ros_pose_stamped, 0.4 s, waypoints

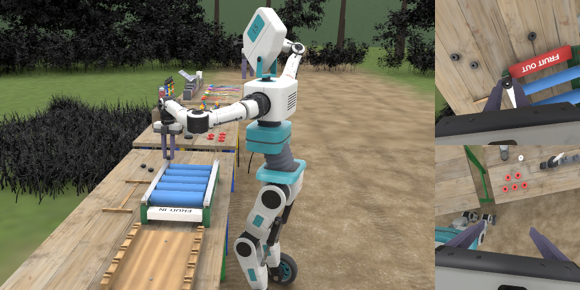R 309 -403 427, 0 0 -100, 0 -100 0, 128. L 431 347 115, 0 0 -100, -99 -11 0, 27. Base. Camera -497 1870 721, 39 -87 -29, -91 -41 1
right_pose: {position: {x: 0.3087, y: -0.4030, z: 0.4266}, orientation: {x: -1.000, y: 0.000, z: 0.000, w: 0.000}}
right_gripper: {position: 0.1280}
left_pose: {position: {x: 0.4306, y: 0.3465, z: 0.1153}, orientation: {x: -0.746, y: 0.666, z: 0.001, w: 0.001}}
left_gripper: {position: 0.0268}
base: {forward: 0.0000, left: 0.0000, turn_left: 0.000}

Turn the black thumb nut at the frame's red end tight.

right_pose: {position: {x: 0.3095, y: -0.4027, z: 0.4264}, orientation: {x: -1.000, y: 0.000, z: 0.000, w: 0.000}}
left_pose: {position: {x: 0.4311, y: 0.3468, z: 0.1158}, orientation: {x: -0.640, y: 0.768, z: 0.002, w: 0.000}}
left_gripper: {position: 0.0000}
base: {forward: 0.0004, left: 0.0000, turn_left: 0.000}
